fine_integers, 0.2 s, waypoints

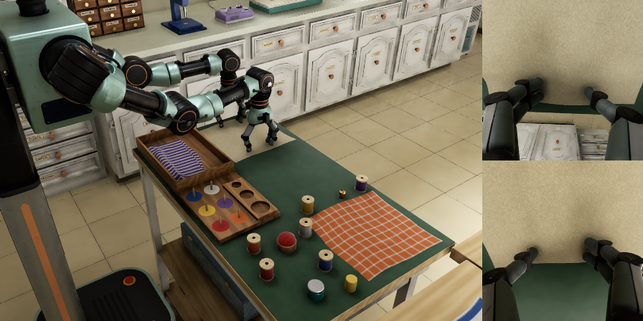R 628 -101 16, 2 0 -100, 100 -1 2, 66, tips 0 -45 145, 12 39 147, -12 37 146. L 630 93 16, 1 0 -100, -100 1 -1, 58, tips 0 40 145, 12 -36 146, -12 -35 146. Base. Camera -116 -1172 827, 44 70 -56, 84 -54 -2
62781,-10067,1644,22224,22092,214,6629,0,-4502,14497,1152,3941,14665,-1152,3734,14622,63041,9253,1622,-22089,22284,-104,5831,0,3985,14497,1152,-3591,14601,-1151,-3520,14558,0,0,0

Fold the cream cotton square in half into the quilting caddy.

62590,-10073,1046,22274,22141,82,2923,0,-2002,14097,1151,1941,14265,-1151,2034,14322,62949,9278,1144,-22224,22236,-171,1314,0,1285,13897,1151,-1391,14201,-1151,-1620,14258,17,-13,0
